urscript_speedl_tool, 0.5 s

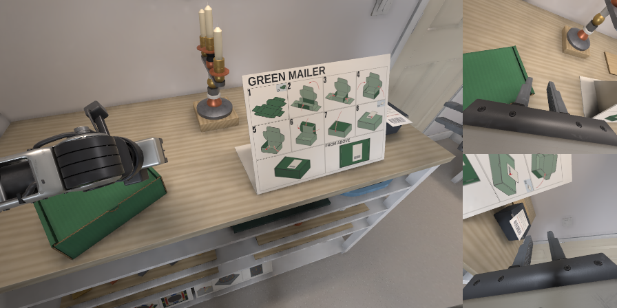R 536 306 438, -15 19 97, -3 -98 19, 31. L -181 340 323, -4 70 71, 97 -14 20, 30. Base. Head -12 46. Camera 483, 0 72 70, 100 0 0

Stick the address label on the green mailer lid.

speedl(in_tool([-0.001, -0.065, 0.097, -0.06, 0.00, -0.01]), a=5) # right
rq_move(184) # right
speedl(in_tool([0.000, 0.000, 0.000, 0.00, 0.00, 0.00]), a=5) # left
rq_move(185) # left
set_base([0.000, 0.000, 0.000])
set_head([0.00, 0.00])
